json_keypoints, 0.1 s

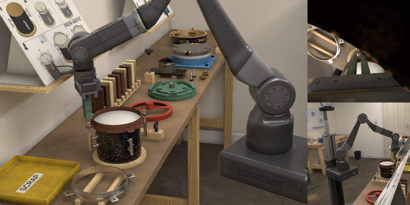R 526 329 1015, 0 0 -100, 86 -51 0, 10. Base. Camera -594 1350 1618, 60 -72 -36, -78 -63 -3
{"arm": {"points": [525.3, 329.0, 1135.5, 512.5, 336.5, 1015.4, 538.6, 321.1, 1015.5]}, "base": [0.0, 0.0, 0.000]}

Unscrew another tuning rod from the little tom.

{"arm": {"points": [525.4, 328.9, 1133.1, 512.6, 336.4, 1013.0, 538.7, 321.0, 1013.1]}}
